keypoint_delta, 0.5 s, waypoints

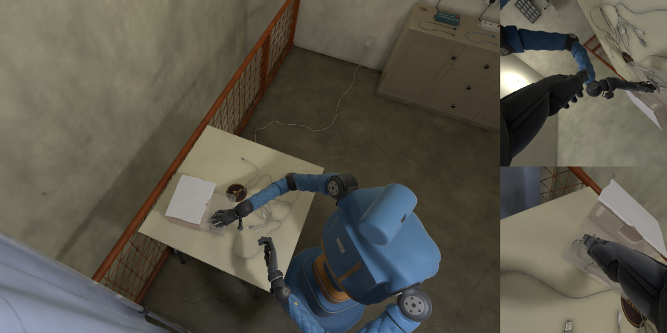R -51 1579 607, 18 98 -10, -94 20 28, 28, tips 58 103 74, 33 143 97, 6 153 101, -22 145 95. L 57 1351 414, -86 0 51, -51 0 -86, 0, tips 67 -95 79, 27 -80 104, 6 -85 111, -16 -79 105. Camera 2377, 2 85 52, 100 -3 0

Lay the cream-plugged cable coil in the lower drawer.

R531518493466510507474498505t500500500i500500500m500500500r500500501 L499500499500499500500499500i500500500m500500500r500500500
